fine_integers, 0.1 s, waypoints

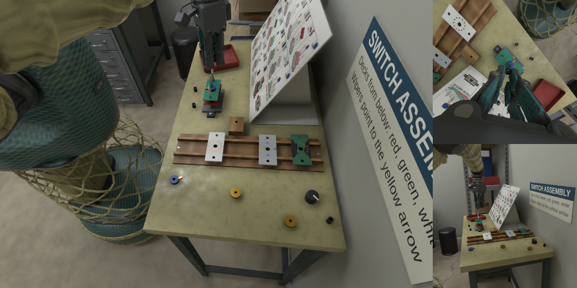R 564 -3 160, 0 -1 -100, -45 89 -1, 11. Camera 643 -550 521, -11 59 -80, 99 7 -8
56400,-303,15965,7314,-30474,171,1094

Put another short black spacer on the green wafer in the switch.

56754,4801,13832,8059,-30310,56,762
